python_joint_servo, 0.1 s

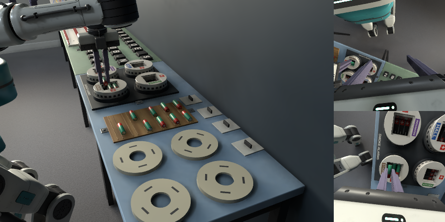R joints 105 57 -107 122 -85 83 5, 378 -234 67, 0 0 -100, 85 -52 0, 13. L joints 125 30 -86 109 -53 100 -97, 327 89 285, 0 0 -100, 0 100 0, 128. Torso joints 303. Base. Camera -248 -979 483, 69 52 -51, 59 -81 -2
right.servo_j([1.840, 1.002, -1.862, 2.138, -1.481, 1.442, 0.086])
right.gripper.move(0.013)
left.servo_j([2.189, 0.524, -1.500, 1.899, -0.934, 1.738, -1.691])
left.gripper.move(0.128)
torso.move(0.303)
base.move(0.000, 0.000, 0.000)

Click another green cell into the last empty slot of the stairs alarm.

right.servo_j([1.841, 1.002, -1.889, 2.139, -1.494, 1.420, 0.085])
right.gripper.move(0.000)
left.servo_j([2.187, 0.525, -1.501, 1.902, -0.935, 1.735, -1.690])
torso.move(0.304)
